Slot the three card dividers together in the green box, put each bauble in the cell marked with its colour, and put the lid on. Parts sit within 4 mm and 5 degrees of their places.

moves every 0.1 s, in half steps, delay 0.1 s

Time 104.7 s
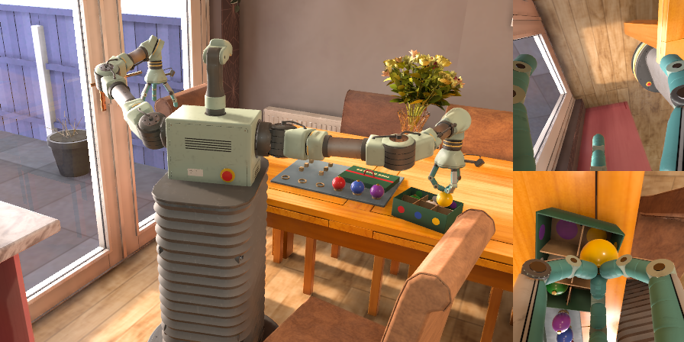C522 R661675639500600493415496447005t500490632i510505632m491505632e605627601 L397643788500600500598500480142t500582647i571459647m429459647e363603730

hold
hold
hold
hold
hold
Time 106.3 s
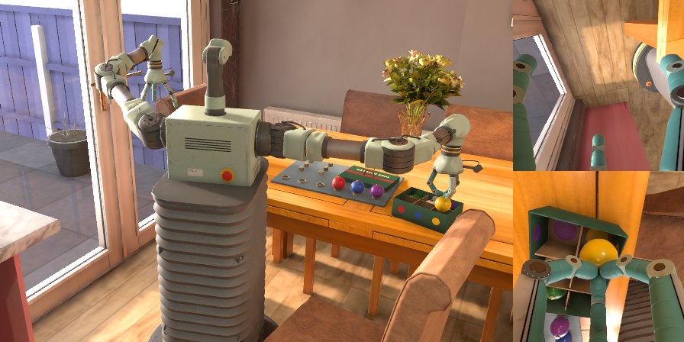C522 R660683639499600495415497447005t500490632i510505632m491505632e605630599 L397643788500600500598500480142t500582647i571459647m429459647e363603730

R498562500
R498548500e500526500 Le502498502
R498534498t500503498i497498498m503498498
R498518498t500501499i499499499m501499499
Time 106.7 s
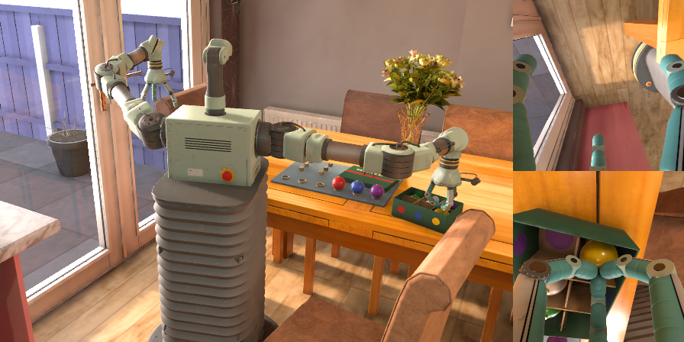C522 R660692639499600496415497447005t500490632i510505632m491505632e604634598 L397643788500600500598500480142t500582647i571459647m429459647e363603730

Rt500499500i501500500m499500500
R498500498t500498500i502501500m498501500
Rt500496500i503502500m497502500
Rm497502500
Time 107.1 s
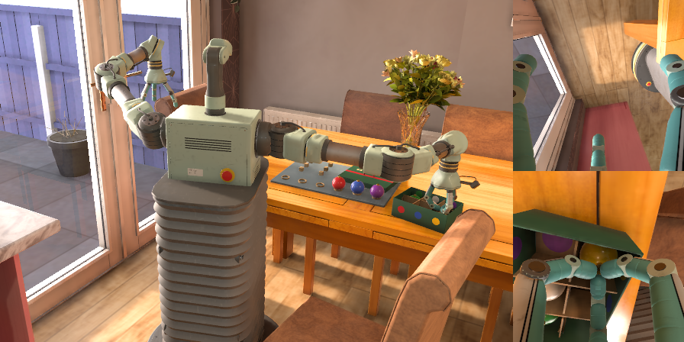C522 R660693639499600496415497447008t500488632i511506632m490506632e604635598 L397643788500600500598500480142t500582647i571459647m429459647e363603730

hold
hold
hold
hold
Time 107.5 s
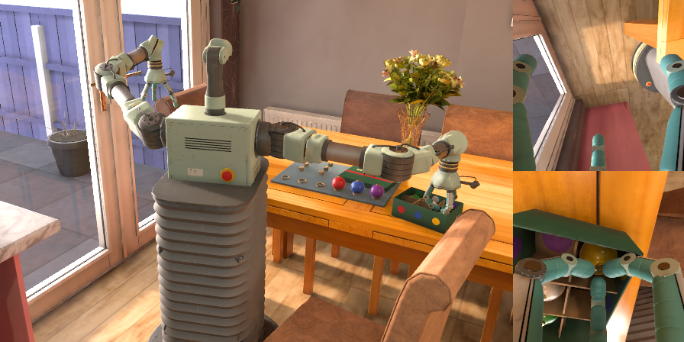C522 R660693639499600496415497447012t500486632i513507632m488507632e604635598 L397643788500600500598500480142t500582647i571459647m429459647e363603730

hold
hold
R498472498
R494444501t500497500i502501500m498502500
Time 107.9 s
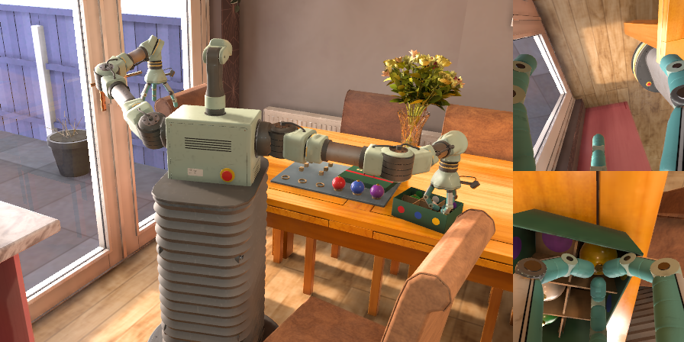C522 R660693639499600496415497447012t500486632i513507632m488507632e604635598 L397643788500600500598500480142t500582647i571459647m429459647e363603730

R480416514500498500500
R462404532500496500500
R436422556500492500500i501501500e500478502
R415450576502490500500m499500500e503498504
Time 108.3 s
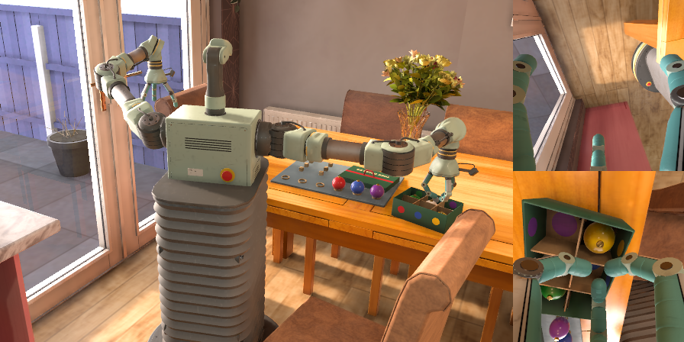C522 R655680643500600496416498446017t500483632i514508632m486509632e604629598 L397643788500600500598500480142t500582647i571459647m429459647e363603730

R401476589502488500500e506510511
R394490594502486500500e509512516
R390496595502486502500e513510526
R390498595502486502500e520512537
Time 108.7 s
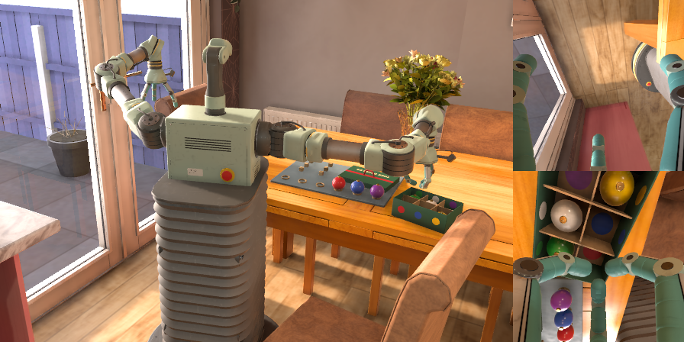C522 R639677658500600497420498440018t500483632i515509632m485508632e605631600 L397643788500600500598500480142t500582647i571459647m429459647e363603730

R390496595502488502500e523512546
R391498597502488502500
R390498595502488502500
R390498595502488502500
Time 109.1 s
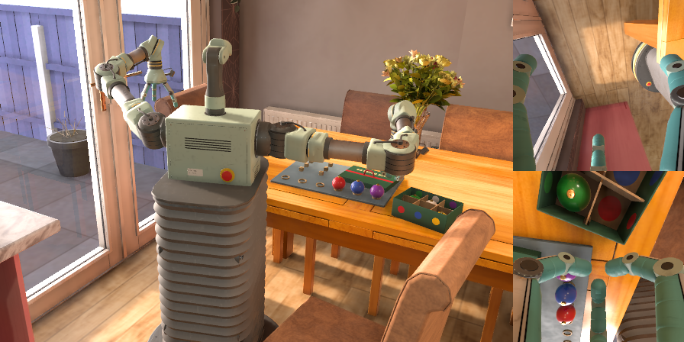C522 R622677674500600498425499434018t500483632i515509632m485508632e609632608 L397643788500600500598500480142t500582647i571459647m429459647e363603730

R390496595502486502500
R392496595502486500500
R393498597502486500500
R393502597502488500500
